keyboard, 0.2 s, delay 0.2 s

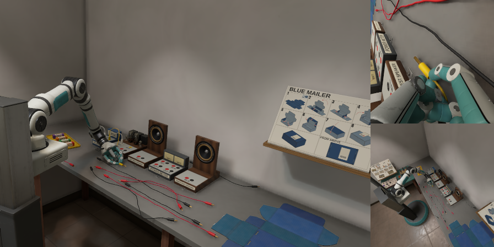R -336 777 1553, 68 57 -46, -5 67 74, 21, tips 0 23 110, 7 -5 143, -16 -18 81, -7 5 143, -16 -5 147. Base. Camera 787, 3 30 95, 100 -9 0

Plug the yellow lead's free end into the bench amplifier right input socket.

> r2 x1
